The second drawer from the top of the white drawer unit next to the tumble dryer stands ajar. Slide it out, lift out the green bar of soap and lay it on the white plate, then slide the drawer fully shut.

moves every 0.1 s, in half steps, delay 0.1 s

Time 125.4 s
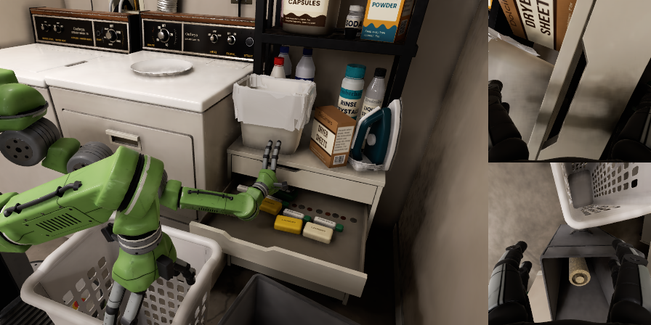C530 R465619331500600500553500585126t518426647i518574647m482574647r482426647e393583341 L540645494556484581533594496126t519599629i518400630m482400630r482595636e431634443

L490512484496496505500r500520476
L489514485496496505500r500520475
L490514487496496505500r500518477
L490514487495496506500r500515479
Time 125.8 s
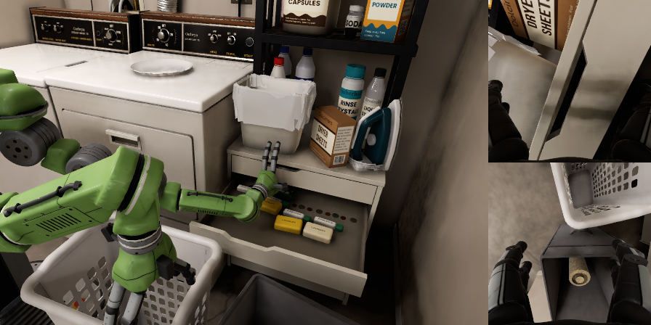C530 R465619331500600500553500585126t518426647i518574647m482574647r482426647e393583341 L539645491554485583533594496126t519599629i518400630m482400630r482596635e430635441

L492514488r500514480
L492514491r500514480
Lr500515480
Lr500515479
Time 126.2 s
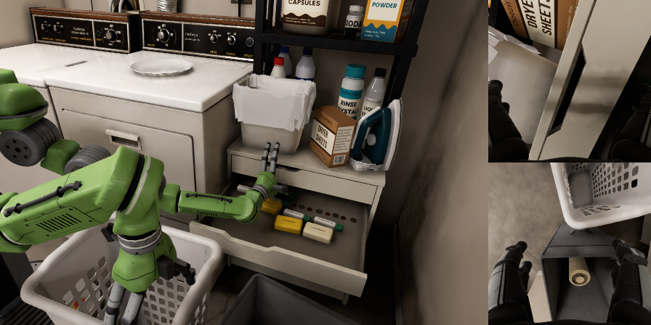C530 R465619331500600500553500585126t518426647i518574647m482574647r482426647e393583341 L538645490553486584532595495126t519599629i518400630m482400630r482595635e430636440

Lr500515479
Lr500515479
Lt500497502i500502501m500503502r500510487
L498512496t500492507i500509505m500506503r500499497
L500508494498500506500t500495504i500511506r500494501
L501500496501502508500t500495504i500505503m500506503
